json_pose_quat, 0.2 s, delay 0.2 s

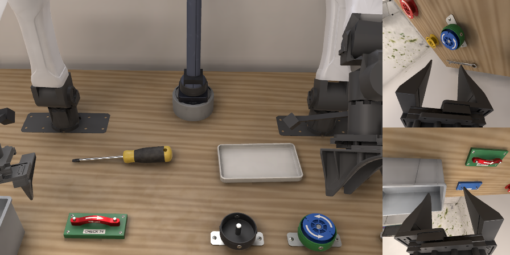R 373 -304 915, 36 14 -92, -28 96 4, 75. L 338 252 911, 71 -3 -71, -49 71 -51, 62. Camera 799 7 1472, -73 -1 -68, -2 100 0
{"right": {"position": [0.373, -0.304, 0.915], "rotation": [0.194, -0.137, 0.970, 0.045], "gripper": 0.075}, "left": {"position": [0.338, 0.252, 0.911], "rotation": [0.349, -0.350, 0.855, -0.158], "gripper": 0.062}}

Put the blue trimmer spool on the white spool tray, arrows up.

{"left": {"position": [0.339, 0.240, 0.897], "rotation": [0.408, -0.101, 0.898, -0.127]}}
